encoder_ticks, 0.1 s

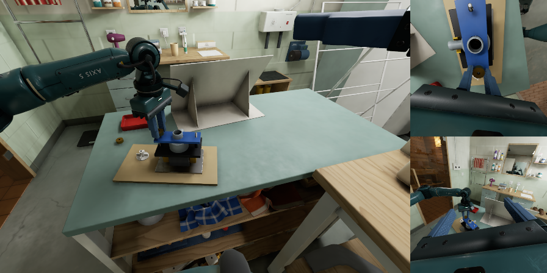R joints 68 31 -7 138 -108 84 13, 361 -93 438, 63 78 -7, 75 -58 32, 110. L joints 96 42 -86 92 -85 98 -53, 497 203 137, 0 0 -100, -97 24 0, 26. Torso joints 358. Base. Camera 114 12 438, 77 11 -62, 14 -99 0
2825,2398,1964,3620,825,3005,2196,110,3144,2523,1068,3095,1079,3162,1442,26,358,0,0,2048

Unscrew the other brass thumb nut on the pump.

2825,2398,1964,3619,825,3005,2196,110,3146,2522,1066,3093,1081,3162,1777,0,358,0,0,2048
